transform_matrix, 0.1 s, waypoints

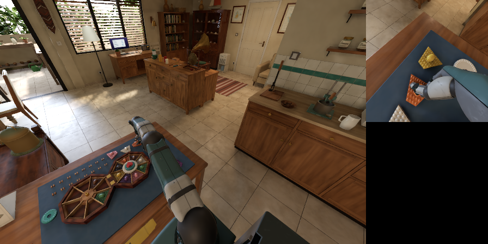R 760 -134 874, 17 57 -80, -6 -80 -59, 0, tips 52 44 118, 20 44 119, 5 40 64. Base. Camera 2 113 1650, 57 -55 -61, -70 -72 0
matrix: 0.983 -0.057 0.173 0.760 -0.147 -0.805 0.575 -0.134 0.106 -0.591 -0.800 0.874; gripper: 0.000; thumb: 0.052 0.044 0.118; index: 0.020 0.044 0.119; middle: 0.005 0.040 0.064
base: 0.000 0.000 0.000

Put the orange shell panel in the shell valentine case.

matrix: 0.984 -0.058 0.169 0.759 -0.146 -0.806 0.574 -0.134 0.103 -0.589 -0.802 0.872; thumb: 0.047 0.042 0.121; index: 0.020 0.048 0.121; middle: 0.005 0.039 0.064
